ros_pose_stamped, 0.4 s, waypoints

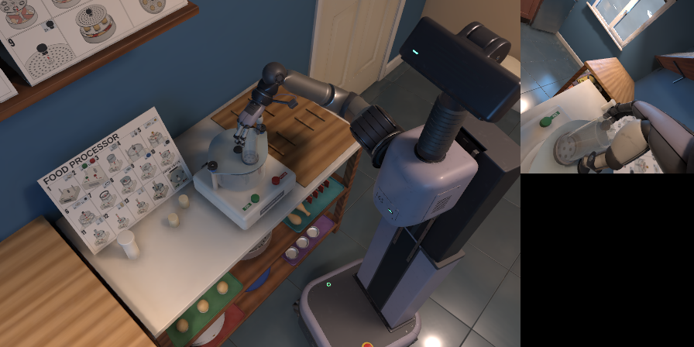R 311 -405 295, 11 3 -99, 93 35 11, 59, tips 12 3 104, 20 75 105, 5 75 105, -8 34 53. Base. Camera 663 388 1257, -27 -54 -80, -90 44 0
pose: {position: {x: 0.3108, y: -0.4050, z: 0.2948}, orientation: {x: 0.568, y: 0.821, z: 0.041, w: 0.037}}
gripper: {position: 0.0589}
thumb: {thumb_x: 0.0123, thumb_y: 0.0032, thumb_z: 0.1044}
index: {index_x: 0.0200, index_y: 0.0746, index_z: 0.1054}
middle: {middle_x: 0.0051, middle_y: 0.0747, middle_z: 0.1050}
ring: {ring_x: -0.0081, ring_y: 0.0338, ring_z: 0.0534}
base: {forward: 0.0000, left: 0.0000, turn_left: 0.000}

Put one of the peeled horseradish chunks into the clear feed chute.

pose: {position: {x: 0.3521, y: -0.3700, z: 0.3361}, orientation: {x: 0.567, y: 0.822, z: 0.038, w: 0.037}}
gripper: {position: 0.0588}
thumb: {thumb_x: 0.0127, thumb_y: 0.0034, thumb_z: 0.1044}
index: {index_x: 0.0200, index_y: 0.0748, index_z: 0.1054}
middle: {middle_x: 0.0050, middle_y: 0.0743, middle_z: 0.1050}
ring: {ring_x: -0.0081, ring_y: 0.0336, ring_z: 0.0553}
base: {forward: 0.0006, left: 0.0004, turn_left: 0.000}
